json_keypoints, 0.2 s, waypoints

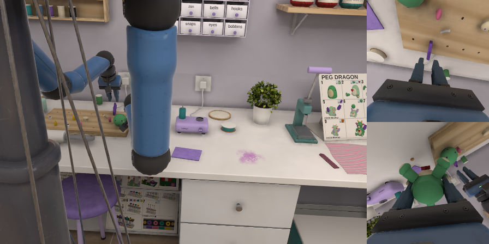R 560 15 115, 79 27 -55, -9 94 33, 71. L 718 210 108, 40 7 -91, -21 98 -1, 23. Base. Camera -530 -437 626, 88 21 -42, 25 -97 4
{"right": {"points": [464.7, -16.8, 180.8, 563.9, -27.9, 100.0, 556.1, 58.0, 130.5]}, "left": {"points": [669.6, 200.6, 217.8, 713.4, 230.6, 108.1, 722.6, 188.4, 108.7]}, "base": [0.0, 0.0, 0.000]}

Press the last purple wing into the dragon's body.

{"right": {"points": [463.9, -17.6, 182.8, 561.9, -23.5, 102.6, 556.8, 52.2, 132.2]}, "left": {"points": [667.8, 200.6, 215.1, 713.0, 232.6, 106.4, 722.0, 190.4, 106.3]}, "base": [-0.2, -0.2, 0.000]}
